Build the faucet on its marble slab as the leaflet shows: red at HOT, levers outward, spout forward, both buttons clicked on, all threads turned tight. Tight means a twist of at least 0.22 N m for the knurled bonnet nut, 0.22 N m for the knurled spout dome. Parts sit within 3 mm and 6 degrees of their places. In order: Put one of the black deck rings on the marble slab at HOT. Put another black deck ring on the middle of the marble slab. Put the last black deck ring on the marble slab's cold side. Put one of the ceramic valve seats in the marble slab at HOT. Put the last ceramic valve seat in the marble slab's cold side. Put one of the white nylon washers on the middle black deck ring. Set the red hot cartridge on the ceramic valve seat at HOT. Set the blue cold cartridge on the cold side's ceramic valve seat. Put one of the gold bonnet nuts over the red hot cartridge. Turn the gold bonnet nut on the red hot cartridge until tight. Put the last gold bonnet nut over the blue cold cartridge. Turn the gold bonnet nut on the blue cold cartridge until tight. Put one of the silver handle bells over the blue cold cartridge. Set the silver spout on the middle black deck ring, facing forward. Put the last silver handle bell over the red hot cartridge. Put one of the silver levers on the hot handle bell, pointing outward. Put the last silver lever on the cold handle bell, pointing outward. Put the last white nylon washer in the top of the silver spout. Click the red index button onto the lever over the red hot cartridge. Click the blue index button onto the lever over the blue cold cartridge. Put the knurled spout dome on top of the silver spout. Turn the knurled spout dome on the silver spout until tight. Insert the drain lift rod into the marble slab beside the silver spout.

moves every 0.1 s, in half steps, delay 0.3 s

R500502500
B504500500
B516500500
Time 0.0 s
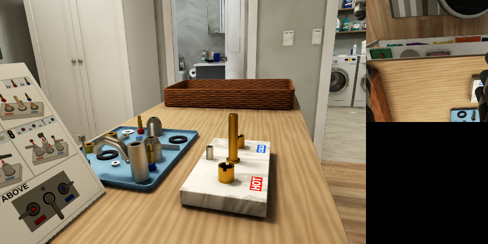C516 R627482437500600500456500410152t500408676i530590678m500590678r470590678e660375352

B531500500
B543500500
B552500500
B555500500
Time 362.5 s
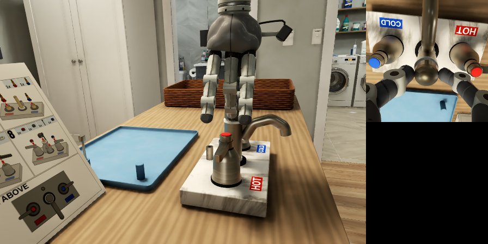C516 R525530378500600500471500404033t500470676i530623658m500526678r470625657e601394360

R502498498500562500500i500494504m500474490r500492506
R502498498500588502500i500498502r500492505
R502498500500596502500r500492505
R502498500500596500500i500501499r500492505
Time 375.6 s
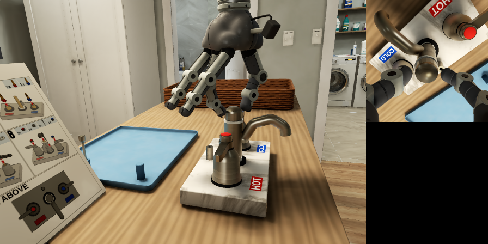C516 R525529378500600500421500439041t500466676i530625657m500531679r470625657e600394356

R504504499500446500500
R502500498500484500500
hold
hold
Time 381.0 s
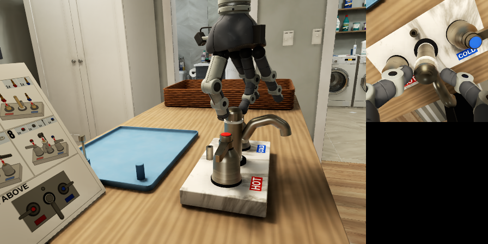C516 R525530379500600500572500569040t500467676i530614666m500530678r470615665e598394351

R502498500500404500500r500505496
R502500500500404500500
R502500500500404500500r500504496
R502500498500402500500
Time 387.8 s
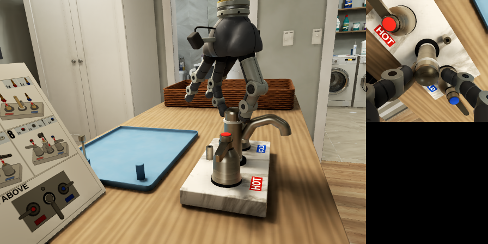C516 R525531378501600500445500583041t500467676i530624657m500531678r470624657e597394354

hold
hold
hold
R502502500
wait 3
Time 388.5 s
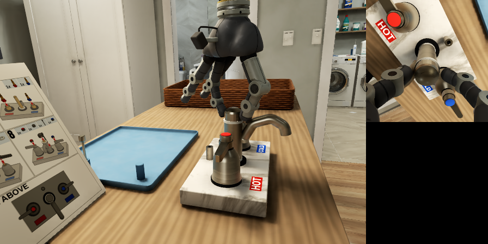C516 R525531379501600500441500581041t500467676i530624657m500531678r470625657e597394354

Rt500505500m500494500
hold
Rt500505500m500494500
Rt500499500m500494500
Rt500502500m500496499
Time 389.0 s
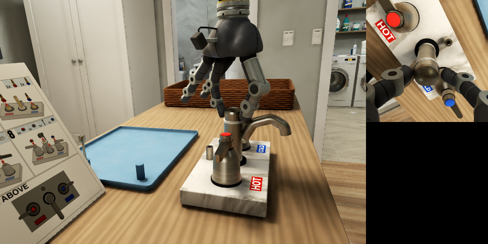C516 R525532379501600500441500581039t500468676i530624657m500530678r470625657e597394354

Rt500510497i500496503m500485494r500495504
Rt500518494i500493506m500475489r500493506
Rt500521492i500492506m500470487r500493506
R502500498500512502500i500492506r500492506
R502498498500550502500t500521493i500492506r500492506
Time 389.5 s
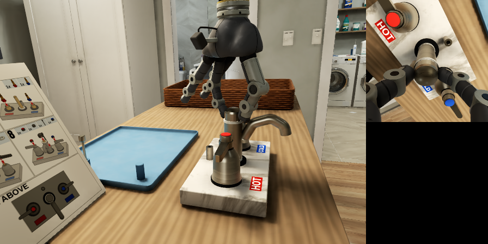C516 R525532379501600500441500581031t500470676i530623658m500524678r470624657e597394354

R502498498500582500500t500520493i500492505r500492506
R502500500500594500500i500492505m500470487r500492505
R502498500500596500500i500492505r500492505
R502498500500596500500i500492505r500492505
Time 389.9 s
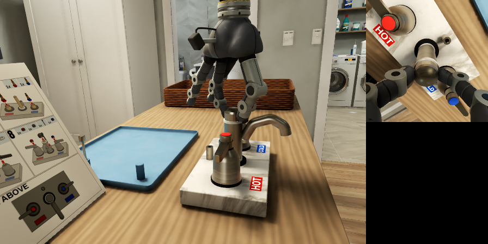C516 R525532379500600500456500590028t500472675i530614666m500524678r470614665e597394354

R502500500500598502500i500492505r500492505
R502498500500598502500i500493504r500493503
R502498500500584500500
R502500500500546500500
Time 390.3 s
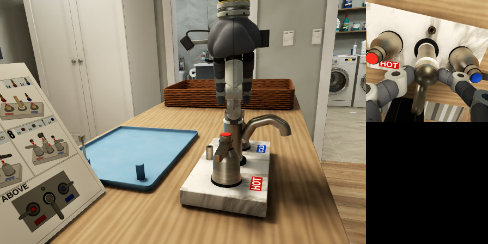C516 R525532379501600500528500596028t500472675i530604672m500524678r470605672e596394352

R500498502500516502500r500497501
R500498502
hold
Rt500513496m500480493
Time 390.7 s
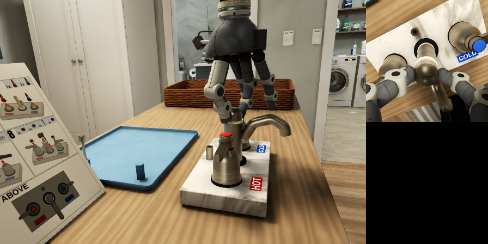C516 R525532378501600500576499565028t500472675i530597676m500524678r470597675e596394351

Rt500503499m500495499r500501500
Rt500499500m500501500
Rt500498500m500502500
Rt500497500m500503500
Rt500497500
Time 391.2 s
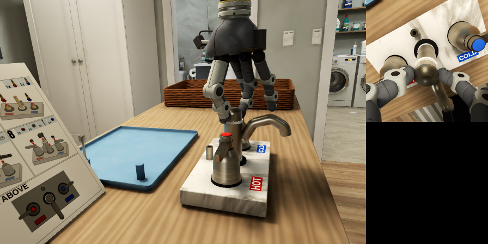C516 R525532378500600500576500565031t500471676i530597676m500525678r470596676e596394351

hold
Rt500499500i500508496m500503500r500508496
R504498497i500516491r500517490
R504488497i500520487r500519489
R504474499i500516488r500516489
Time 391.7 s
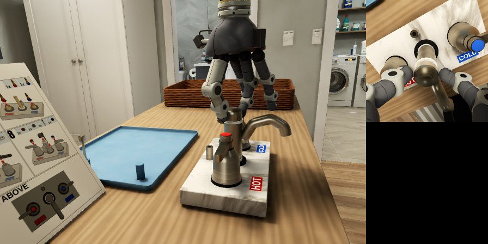C516 R525532379500600500577500564038t500467676i530597676m500528678r470597675e596394351

R502460500i500509492r500512491
R502460500i500508493r500505496
R504478497r500505496
Ri500508494r500504496
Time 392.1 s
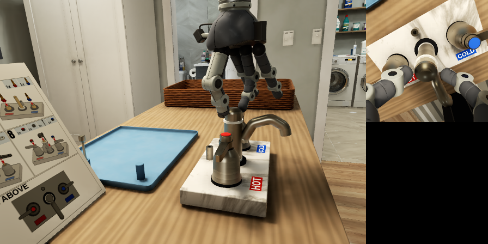C516 R525526379500600500577500564040t500467676i530616665m500530678r470618663e600393349

Ri500507494
Ri500505496r500503497
R496498501500494500500t500505500i500503497m500494500
R476488502500480498500i500501499
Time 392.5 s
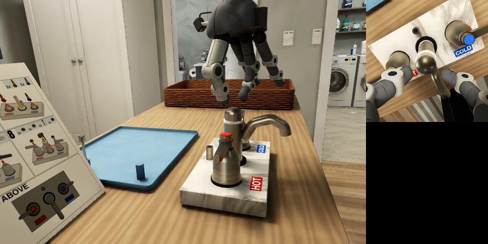C516 R525523379500600500577500564040t500467676i530621661m500530678r470622660e602392348

R452484504502464498500t500505500
R430492508504450497500i500502498m500495499r500503497
R418502508504438497500t500501500m500499500
R408510510504430499500t500501500i500503497e402540552
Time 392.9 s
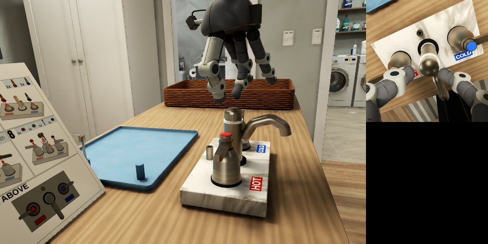C516 R521521379501600500569499572032t500471676i530622659m500526678r470621660e601393349

R402514511504426499500
R400518511504426501500m500501500r500503497
R400524511505426503500
R402526511505426503500
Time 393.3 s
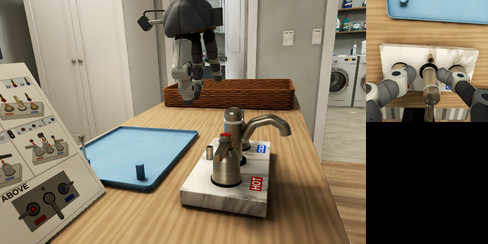C516 R499522382502600504519496598028t500473676i530622660m500524678r470620661e583399357

R403524513505426503500r500503497
R401524513505424505500
R403526513505424505500r500503497
R405526513505426505500r500506494
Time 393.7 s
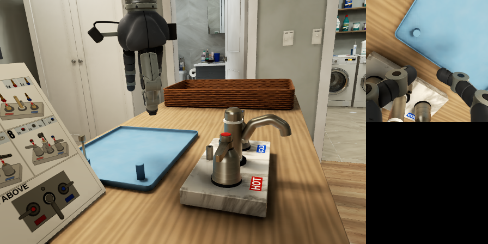C516 R478527384499600507468493595028t500473676i530622660m500524678r470619662e570406363

R407524512503430508500
R417522511501438508500
R433520510501448506500
R450520507503458506500
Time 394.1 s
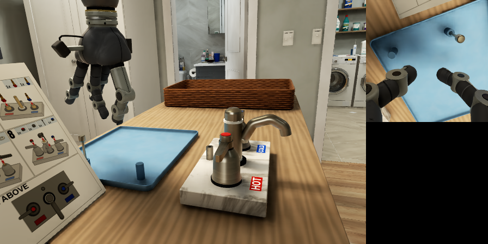C516 R456532388493600507421490561028t500473676i530622660m500524678r470618663e556419371

R467518506501472506500
R486510500501488504500
R500502500
R504498497500500502500
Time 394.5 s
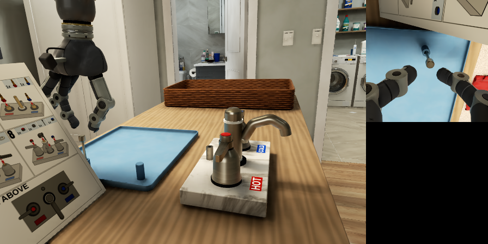C516 R441537389488599504405488527028t500473676i530622660m500524678r470619662e547432376

hold
hold
R506512499
R506524499
